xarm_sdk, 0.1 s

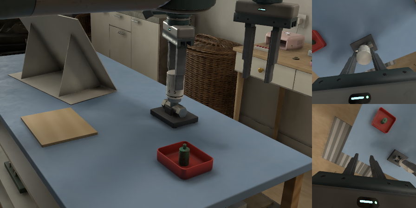R 814 -224 198, 0 0 -100, -35 94 0, 42. L 766 27 114, 0 0 -100, 30 95 0, 49. Camera 138 -801 457, 52 77 -37, 83 -55 3
right.set_servo_cartesian([813.7, -223.9, 197.7, 179.8, 0.0, -159.3])
right.set_gripper_position(282)
left.set_servo_cartesian([765.8, 26.5, 113.9, -179.8, -0.1, 162.4])
left.set_gripper_position(324)

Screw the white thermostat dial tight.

right.set_servo_cartesian([813.9, -223.8, 197.5, 179.8, 0.0, -159.3])
left.set_servo_cartesian([766.0, 27.0, 114.0, -179.9, -0.2, 162.5])
left.set_gripper_position(423)
